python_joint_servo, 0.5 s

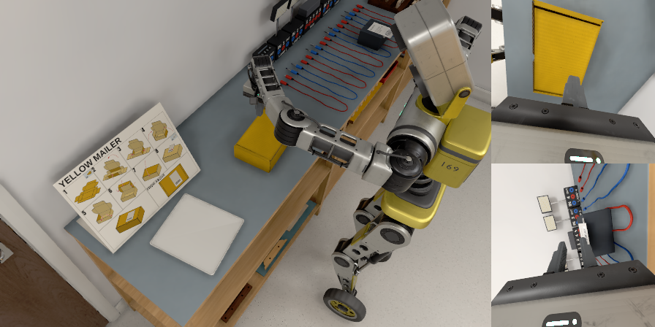R joints 62 90 -141 51 -87 -64 126, 290 -782 113, 94 -31 -13, -13 1 -99, 26. L joints 97 11 -101 59 101 -85 -41, 556 66 168, 0 0 -100, 100 4 0, 0. Torso joints 472. Base. Camera 70 925 1184, 32 -50 -80, -85 -53 0
right.servo_j([1.081, 1.572, -2.455, 0.887, -1.520, -1.122, 2.201])
right.gripper.move(0.026)
left.servo_j([1.693, 0.195, -1.767, 1.028, 1.760, -1.488, -0.722])
left.gripper.move(0.000)
torso.move(0.472)
base.move(0.000, 0.000, 0.000)

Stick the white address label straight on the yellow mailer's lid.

right.servo_j([0.640, 1.332, -2.147, 0.634, -1.314, -1.163, 2.241])
right.gripper.move(0.023)
left.servo_j([1.696, 0.195, -1.765, 1.028, 1.763, -1.492, -0.722])
left.gripper.move(0.001)
torso.move(0.469)
